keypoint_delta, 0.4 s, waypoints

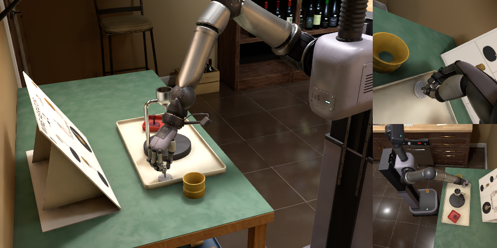R -75 622 975, 0 100 0, -66 0 -75, 8, tips 13 29 105, 18 50 105, 4 49 105, -10 50 102. Base. Camera 666, -1 45 89, 100 3 0

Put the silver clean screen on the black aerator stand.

R500492500494501495505501507t500506498i500496499m499497499r500494500 B500500500
